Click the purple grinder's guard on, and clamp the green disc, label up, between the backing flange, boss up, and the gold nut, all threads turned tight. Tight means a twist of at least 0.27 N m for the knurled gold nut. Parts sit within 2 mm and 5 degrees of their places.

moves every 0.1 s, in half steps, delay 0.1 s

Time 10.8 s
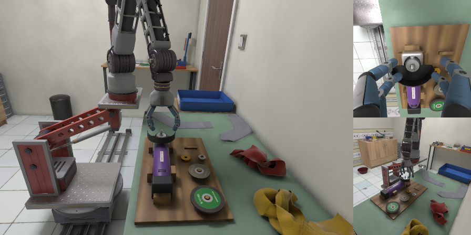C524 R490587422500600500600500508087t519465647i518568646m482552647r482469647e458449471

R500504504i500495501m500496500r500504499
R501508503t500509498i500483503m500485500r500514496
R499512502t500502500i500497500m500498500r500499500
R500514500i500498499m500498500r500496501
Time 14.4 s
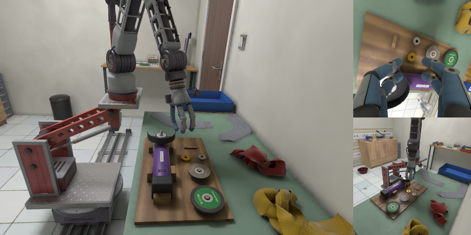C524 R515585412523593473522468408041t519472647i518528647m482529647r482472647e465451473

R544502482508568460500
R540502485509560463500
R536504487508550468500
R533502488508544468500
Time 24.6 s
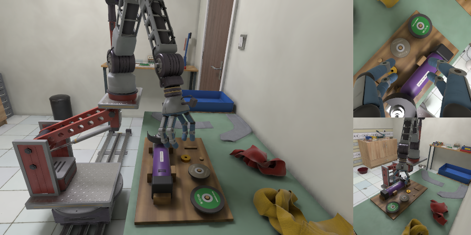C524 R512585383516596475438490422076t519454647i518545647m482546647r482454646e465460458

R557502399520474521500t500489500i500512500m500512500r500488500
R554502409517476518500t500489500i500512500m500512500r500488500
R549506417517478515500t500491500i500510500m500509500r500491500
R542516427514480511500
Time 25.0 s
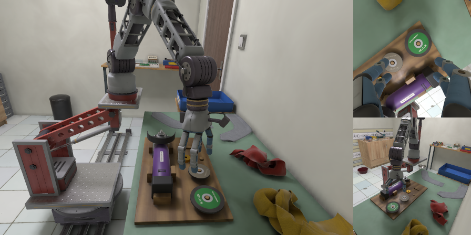C524 R523586364505600492455495411103t519440647i518559647m482560647r482441647e475482441

R537526436514484508500
R526540455509488505500
R514552473505494503500
R507542488
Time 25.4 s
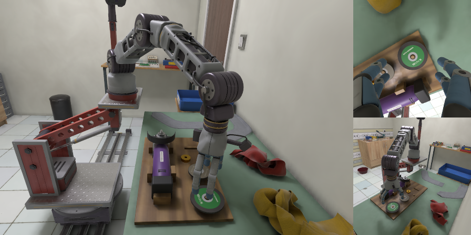C524 R529595354500600500464500407108t519438647i518562647m482561647r482439647e481505431

R503532495
R501514498
hold
hold
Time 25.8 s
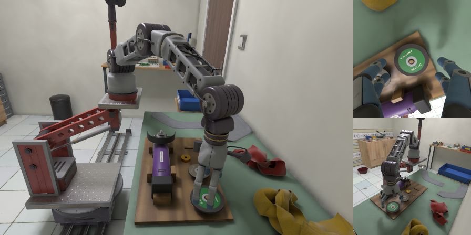C524 R529599354500600500463500407108t519438647i518562647m482561647r482439647e481508430

hold
hold
R502512501499498502500
R502528501
R503538502
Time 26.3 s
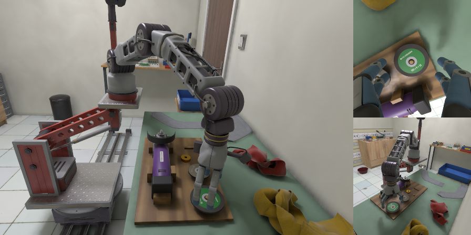C524 R530602354500600500464500407108t519438647i518562647m482561647r482439647e482509430

R503538502
R502532501
R500522500t500502500i500499500r500502500
R500514500t500506500i500496500m500496500r500505500
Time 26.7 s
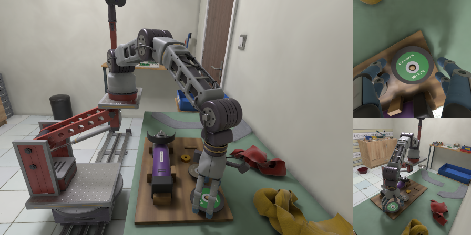C524 R530609354500600500464500407108t519438647i518562647m482561647r482439647e482513429

R500508500t500509500i500492500m500493500r500508500
R500502500t500511500i500490500m500490500r500510500
Ri500489500m500490500r500505500
Rt500506500i500496500m500496500r500505500
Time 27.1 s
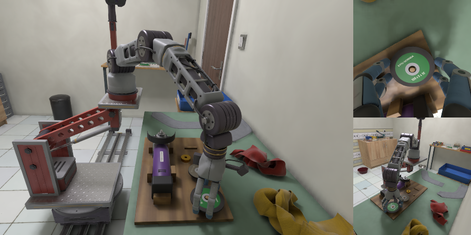C524 R530610354500600500464500407089t519448647i518553647m482553647r482448647e483513429

R500500500t500495500i500497500m500498500r500504500
Rt500503500i500488500m500488500r500514500
Rt500510500i500478499m500478499r500523499
Rt500514500i500475498m500474498r500527498
Ri500476499m500476499
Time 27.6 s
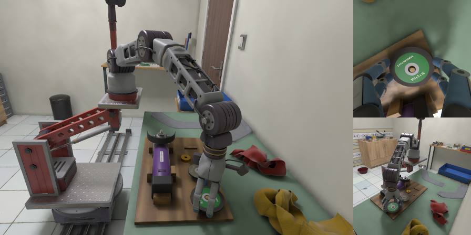C524 R530610354500600500464500407086t519448647i518550647m482550647r482449646e483513429

R500498500m500477499r500527498
R500490500i500477499
R498474503
R495448509m500478499
R491424515500498500500
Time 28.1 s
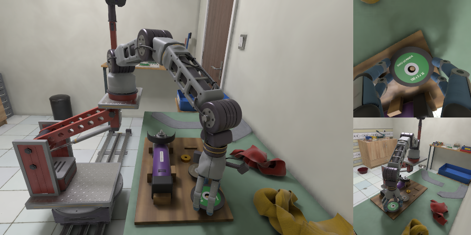C524 R529606355500600500464500407086t519448647i518549647m482550647r482449646e482508430

R484412530498496499500
R474418545497494501500
R462440566494490501500
R451466583493486500500
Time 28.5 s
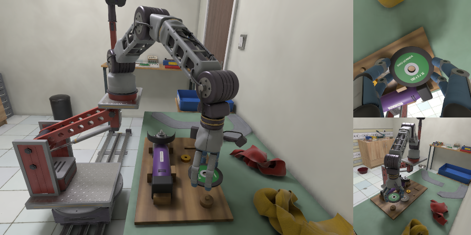C524 R525589362500600498468498405086t519448647i518549647m482550647r482449646e477486439

R443482596490482501500
R440492602490480501500
R438496605489478503500
R438496605489478503500
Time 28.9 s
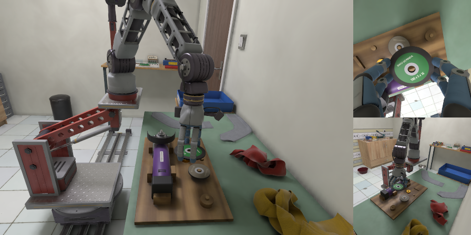C524 R513585383501599489481490402086t519448647i518549647m482550647r482449646e469464455

R440496606489478503500
R440496606491480504500
R442498603491480504500
R444502595491482504500
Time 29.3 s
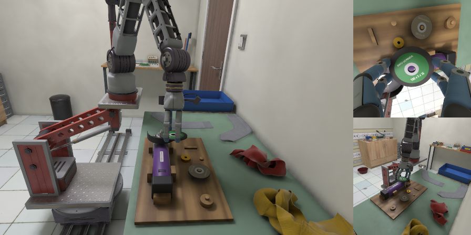C524 R499584405502598481497481402086t519448647i518549647m482550647r482449646e460450471

R457512574492486505500
R470520552495490504500
R485522528
R494518510
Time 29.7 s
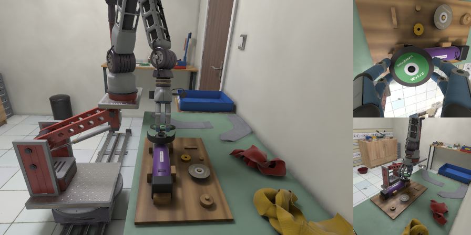C524 R491586419502597475508475403086t519448647i518549647m482550647r482449646e458447477

R499512502502500501500
hold
hold
hold
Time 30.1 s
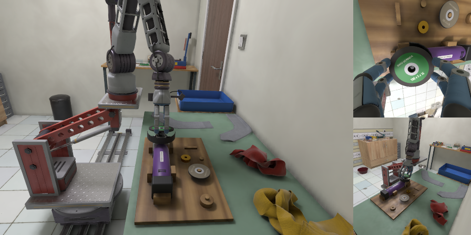C524 R490588420502597476508476403086t519448647i518549647m482550647r482449646e459447476

R499500497
R498502496
R498506496
R498508499
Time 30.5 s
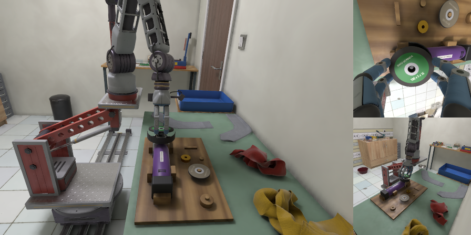C524 R490589419502597476508476403086t519448647i518549647m482550647r482449646e459448475

R500510500
R500510500
R500510500
R500508500
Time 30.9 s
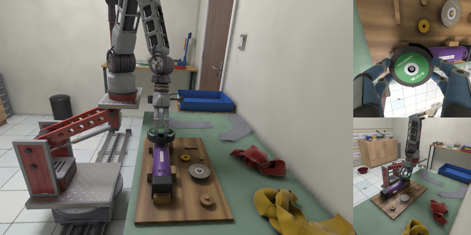C524 R490591419502597476508476403086t519448647i518549647m482550647r482449646e460449474

R500506500
R500500500
hold
hold
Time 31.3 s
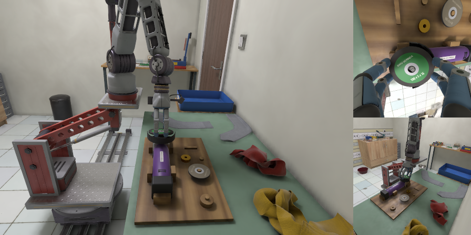C524 R490592419502597476508476403086t519448647i518549647m482550647r482449646e460449473

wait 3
R501500498
R503500499t499510500i500483499m500483499r500521499
R503502499t500503500i500494500m500494500r500507500
Rt500499500i500501500m500501500r500499500
hold
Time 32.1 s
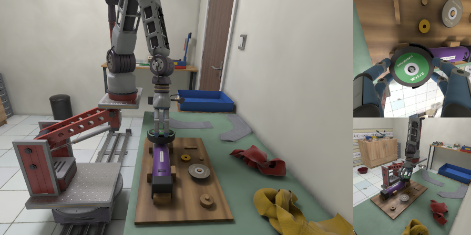C524 R490592419502597476508476403087t519447647i518550647m482550647r482448646e460449473

Rt500499500i500501500m500501500
Ri500501500m500501500r500500501
Rt500497500i500503500m500503500r500498500
Rt500494500i500507500m500507500r500494500
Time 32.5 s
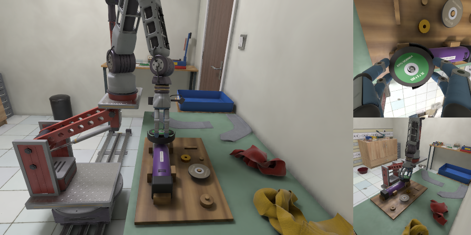C524 R490592419502597476508476403090t519445647i518552647m482552647r482446647e460449473

Rt500493500i500508500m500508500r500493500
Rt500496500r500495500
Rt499499500
hold
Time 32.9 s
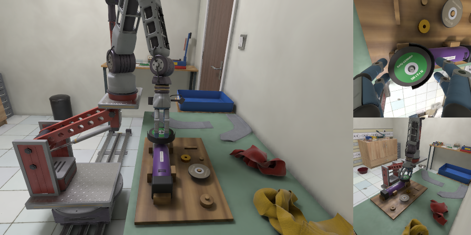C524 R490592419502597476508476403104t519439647i518559647m482559647r482440647e460449473

hold
hold
R498488499502498497500
R498476499504496493500
R500468496507486493500
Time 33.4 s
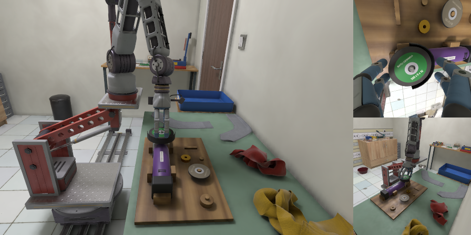C524 R490590419504597477508476403104t518440647i518560647m482560647r482440647e458448474

R507466493508472495500t500504500i500499500m500499500r500501500
R515472488504454500500t500507500i500495500m500495500r500505500
R523486489502440508500t500510500i500492500m500492500r500508500
R526496488499430513500t500510500i500490500m500489500r500511500
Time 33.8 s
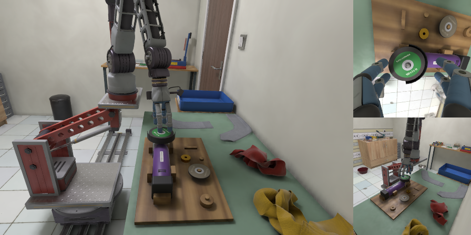C524 R493584418511598483533481407097t518444647i518557647m482557647r482442647e455446475

R527500486498424515500i500489500m500489500r500512500
R528502485498422515500t500505500i500489500m500488500r500512500
R528504485498420515500t500504500i500488500m500488500r500512500
R528504485497420512500t500505500i500488500m500488500r500512500
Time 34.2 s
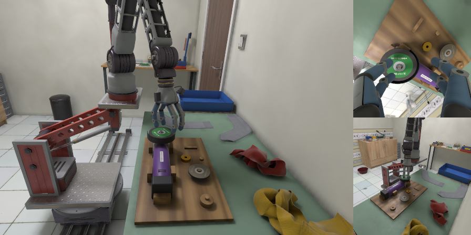C524 R499584415508599488579486441076t518453647i518545647m482544647r482456647e459449472

R528502485498422511500t500506500i500488500m500488500r500512500
R526502485500422512500t500507500i500488500m500488500r500512500
R528504485500422512500t500508500i500489500m500489500r500511500
R528504485500422512500t500510500i500495500m500495500r500505500
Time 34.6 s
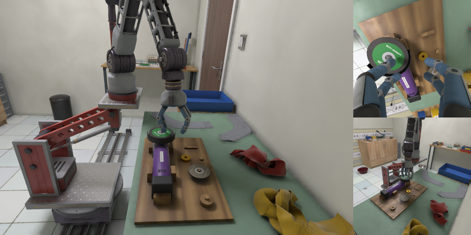C524 R505585412506600492600493496055t518460647i518531647m482531647r482469647e464453468

R528502485499422509500t500511500i500496500m500496500r500504500
R526502485500422507500t500505500
R527504486502422508500t500504499i500490498m500491498r500509498
R528506485502424508500t500502500i500499500m500499500r500501500
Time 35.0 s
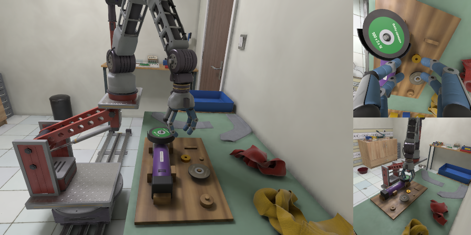C524 R511585408504600496585499552040t518470647i518526647m482526647r482475647e468457464

R527510486501428506500t500502500i500498500m500499500r500501500
R521526489502442504500t500508498i500493498m500493498r500507498
R514542492502458504500t500503500i500502500m500502500r500498500
R508554495502476501500
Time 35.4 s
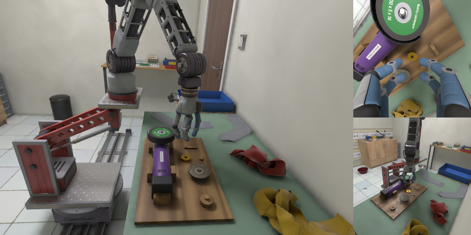C524 R516590406501600500551500586029t518476646i518520646m482520646r482480645e473463460

R504556498500490500500
R501546498r500497501
R500530500
R500514500
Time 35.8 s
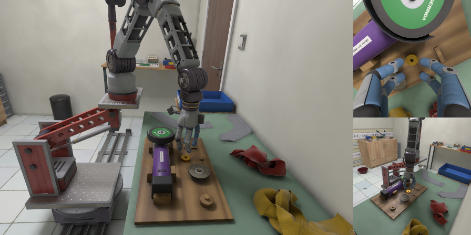C524 R517600405500600500544500590033t518475647i518524646m482524646r482476646e476468456

R500504500
hold
hold
R498522499
R497542501
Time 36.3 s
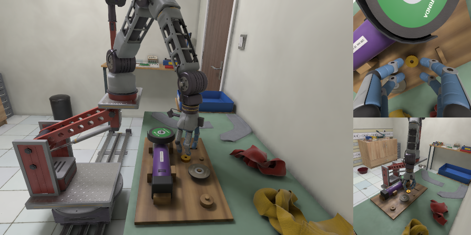C524 R517602405500600500544500590034t518475647i518525646m482525646r482475647e477469455

R497546501
R498536499t500502500i500499500m500499500r500502500
R500524500t500505500i500495500m500495500r500505500
R500510500t500509500i500492500m500492500r500509500
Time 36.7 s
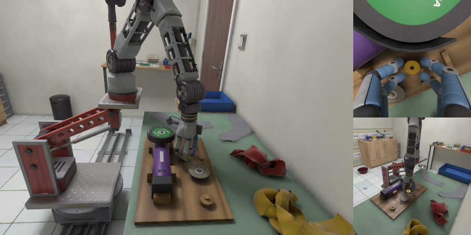C524 R516611405500600500544500590032t518476647i518524646m482524646r482476647e479474452

Rt500511500i500489500m500489500r500511500
Rt500502499i500498499m500498499r500503499
Rt500505498i500493498m500493498r500508497
Rt500507497i500489496m500488495r500512495
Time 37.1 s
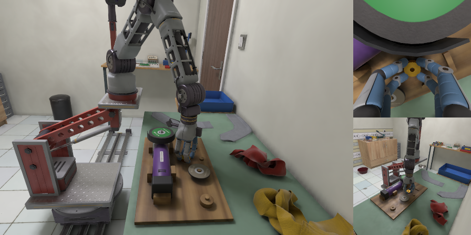C524 R516611405500600500544500590017t518484646i518516646m482517646r482483647e479474451

Rt500509497i500487496m500486495r500513495
Ri500489496
Rm500489496
Rt500505498i500493497m500492497r500508497
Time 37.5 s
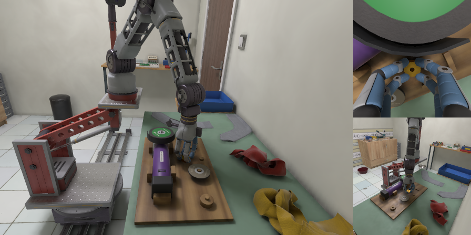C524 R516612405500600500544500590012t519486646i518514645m482515645r482486645e479474451

R500498500
R500486500
R500468500
R500438500
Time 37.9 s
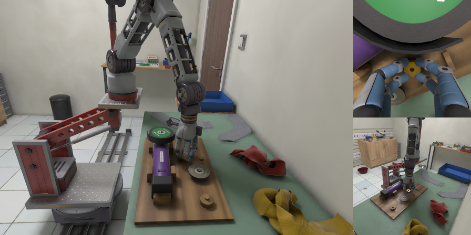C524 R516608405500600500544500590012t519486646i518514645m482515645r482486645e478472453

R499416502
R491410506500494500500t500507497i500490496m500490496r500510496
R479418511500482500500t500508496i500489495m500488495r500512495
R460440520499462502500t500509496i500488495m500487495r500513495
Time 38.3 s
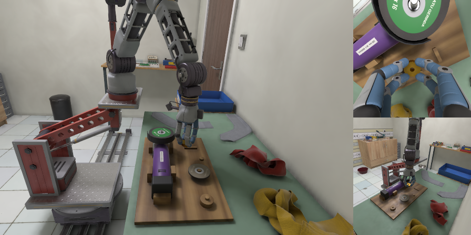C524 R514590407501600500539500592012t519486645i518514645m482514645r482486645e471461461

R441466532499444502500
R427486542501430503500
R419494544499424502500
R429500539499432502500
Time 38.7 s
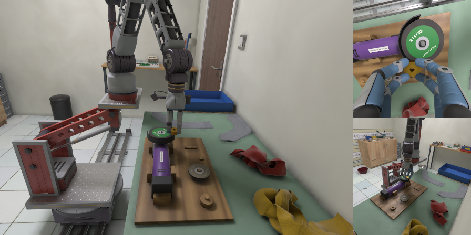C524 R499585415501600500490501600011t519486645i518514645m482514645r482487645e462452468

R443504531501446503500
R467508520501466503500
R483506508500484500500
hold
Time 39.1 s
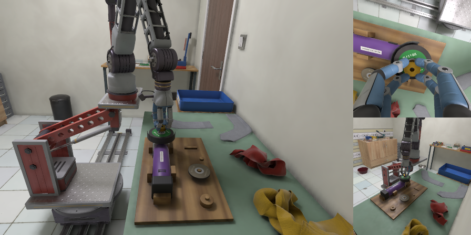C524 R491586419501600500463500593011t519486645i518514645m482514645r482487645e458450470

hold
hold
R502500501
R502502501
R502504501
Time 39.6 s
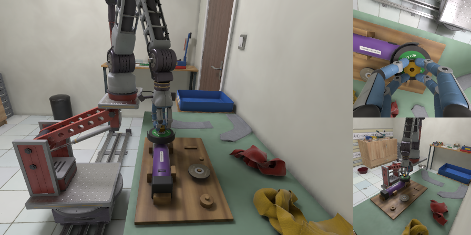C524 R491587419501600500463500593011t519486645i518514645m482514645r482487645e458450470

R502506501
R502506501
R500506500
R500508500
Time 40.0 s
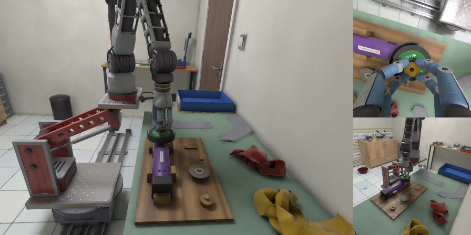C524 R491588419500600500463500593011t519486645i518513645m482514645r482487645e459451469

R500506500
Rt499509496i501488495m501489495r501512495
Ri501488496m501489496r501512496
Ri501488496m501489496r501512496
Ri501488495m501489496r501512496
Ri501488495m501489496r501512496
R500504500501512503500i501488495m501489496r501512496
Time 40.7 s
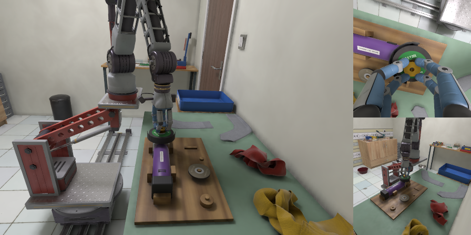C524 R491588419501600500463500593011t519486645i518514645m482513645r482487645e459451469

R500502500502536501500i501488495m501489496r501512495
R500502500500554500500i501488495m501489495r501511495
R500502500500560500500i501488495m501489496r502511496
R500500500501574498500i502488495m502489496r502511496
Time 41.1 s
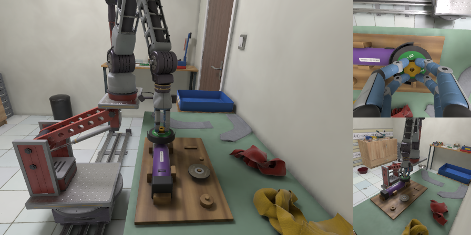C524 R491588419500600500496500600011t519486645i518513645m482514645r482487645e459451469

R500500500501598498500t499509497i502488495m502489496r502511496
R500502500501614498500i502488495m502489496r502511496
R500502500501618498500i502488495m502489496r502511496
R500500500501620498500i502488495m502489495r502511495
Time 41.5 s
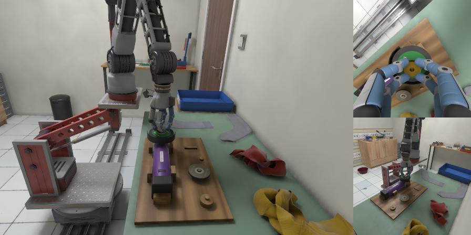C524 R491588419500600500569500572011t519486646i518513645m482514645r482487645e459451469

R500502500501620498500i502488495m502488495r502511496
R500502500501620498500t499509496i502488495m502488495r502511496
R500500500501620498500i502488495m502489495r502511496
R500502500501620498500i502488495m502489496r502511496
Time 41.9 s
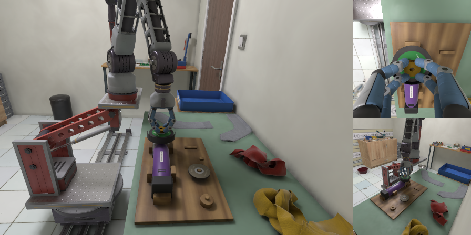C524 R491588419499600500600500491011t519486645i518513645m482514645r482487645e459451469

R500502500502618497500i502488495m502489495r502511496
R500500500502618497500i502488495m502488495r502511496
R500502500501620498500i502488495m502488495r502511496
R500502500501620498500i502488495m502488495r502511496
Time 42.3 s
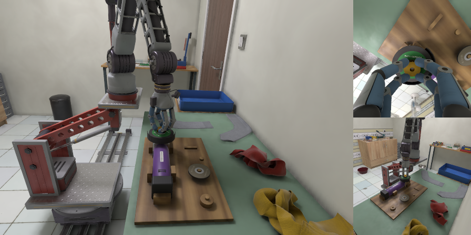C524 R491588419500600500555500416011t519486645i518514645m482514645r482487645e459451468

R500500500501620498500i502488495m502488496r502511496
R500500500499620497500i502488495m502488496r502511496
R500500500499620497500i502488495m502488496r502511496
R500500500501620498500i502488495m502488495r502510496
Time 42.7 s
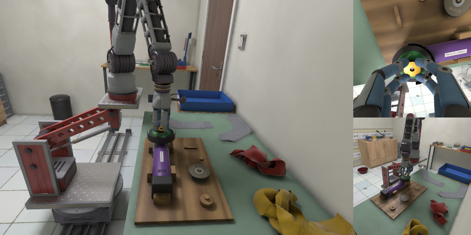C524 R491588419500600500469500405011t519486645i518514645m482514645r482487645e459451469

R500502500501620498500i502487494m502488495r502510496
R500500500499618497500i502487494m502488495r502510496
R500500500499618497500i502487494m502488495r502510496
R500502500501620498500t499505498i501494498m501494498r501505498
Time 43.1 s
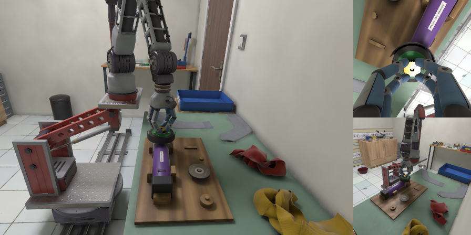C524 R491589419500600500406500465011t519486645i518514645m482514645r482487645e459451469

R500500500501620498500t500501500i500500501m500500501r500501500
R500500500501620498500t500499500i500501500m500501500r500499500
R500502500501620498500
R500502500501592498500t500499499i500501499m500501499
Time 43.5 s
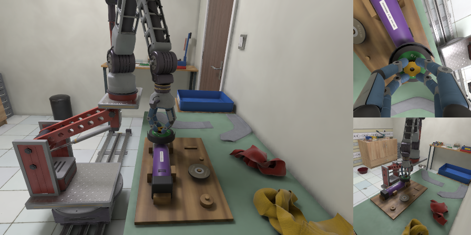C524 R491589419500600501415500552014t519485646i518515646m482515646r482486645e459451468

R500500500498544499500r500499500
Rt500497500i500503500m500503500r500497500
Ri500503500m500503500r500496500
Ri500503500m500503500
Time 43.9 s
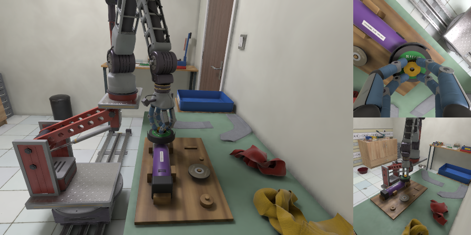C524 R491589419500600500426500567019t519482646i518517645m482518645r482484645e459451469

R500502500502474501500m500501500
R500502500501426503500i500501501m500501501r500498501
R501500498499394502500t500498501i500501501m500501501r500498501
R500500500499384502500i500502501r500498501
